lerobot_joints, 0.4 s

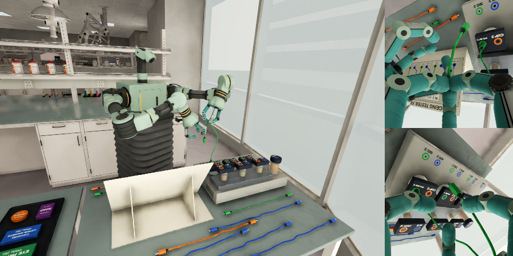R joints 81 21 -71 112 -130 90 172, 471 68 278, 18 52 -84, 28 79 55, 36, tips 0 -26 133, 23 13 133, -22 13 133. L joints 89 33 -65 90 -112 118 97, 507 97 349, -11 -42 -90, 22 87 -43, 0, tips 0 7 133, 5 -4 133, -7 -3 133. Torso joints 419. Base. Camera 1111 -677 658, -64 69 -33, 72 69 4
{"right_j1.pos": 80.8, "right_j2.pos": 20.8, "right_j3.pos": -71.4, "right_j4.pos": 111.7, "right_j5.pos": -129.6, "right_j6.pos": 90.1, "right_j7.pos": 171.8, "right_grip.pos": 26, "right_thumb_x.pos": 0.0, "right_thumb_y.pos": -26.2, "right_thumb_z.pos": 132.8, "right_index_x.pos": 22.8, "right_index_y.pos": 13.4, "right_index_z.pos": 133.0, "right_middle_x.pos": -22.4, "right_middle_y.pos": 12.7, "right_middle_z.pos": 133.0, "left_j1.pos": 89.2, "left_j2.pos": 32.6, "left_j3.pos": -65.3, "left_j4.pos": 89.7, "left_j5.pos": -112.3, "left_j6.pos": 118.3, "left_j7.pos": 97.3, "left_grip.pos": 0, "left_thumb_x.pos": 0.0, "left_thumb_y.pos": 7.2, "left_thumb_z.pos": 133.5, "left_index_x.pos": 5.0, "left_index_y.pos": -3.8, "left_index_z.pos": 133.1, "left_middle_x.pos": -6.9, "left_middle_y.pos": -3.0, "left_middle_z.pos": 132.8, "t1.pos": 419.3, "forward.pos": 0.0, "left.pos": 0.0, "turn_left.pos": 0.0}

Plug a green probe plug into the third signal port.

{"right_j1.pos": 74.9, "right_j2.pos": 14.8, "right_j3.pos": -71.4, "right_j4.pos": 106.3, "right_j5.pos": -135.7, "right_j6.pos": 89.5, "right_j7.pos": 170.6, "right_grip.pos": 27, "right_thumb_x.pos": 0.0, "right_thumb_y.pos": -26.9, "right_thumb_z.pos": 132.8, "right_index_x.pos": 23.8, "right_index_y.pos": 14.0, "right_index_z.pos": 133.0, "right_middle_x.pos": -23.4, "right_middle_y.pos": 13.3, "right_middle_z.pos": 133.0, "left_j1.pos": 89.1, "left_j2.pos": 32.6, "left_j3.pos": -65.3, "left_j4.pos": 89.8, "left_j5.pos": -112.4, "left_j6.pos": 118.2, "left_j7.pos": 97.3, "left_grip.pos": 10, "left_thumb_x.pos": 0.0, "left_thumb_y.pos": -10.4, "left_thumb_z.pos": 117.9, "left_index_x.pos": -16.5, "left_index_y.pos": 9.0, "left_index_z.pos": 109.7, "left_middle_x.pos": 15.7, "left_middle_y.pos": 8.4, "left_middle_z.pos": 110.3, "t1.pos": 420.1, "forward.pos": 0.0, "left.pos": 0.0, "turn_left.pos": 0.0}
